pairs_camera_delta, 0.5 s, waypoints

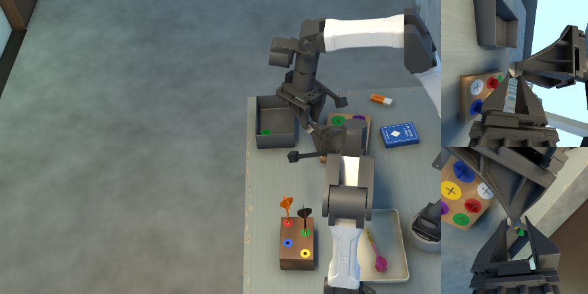R 237 -64 1596, -6 79 61, -70 40 -59, 40. L 243 -46 1590, -18 -44 88, 4 -89 -44, 17. Camera 1323, -13 -65 -75

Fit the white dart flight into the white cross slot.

R: position x=+8 y=-26 z=-8 rotation rx=+0.5 ry=+0.0 rz=-0.4 | L: position x=+5 y=+3 z=-5 rotation rx=-3.7 ry=+3.1 rz=-0.7 grip=-1
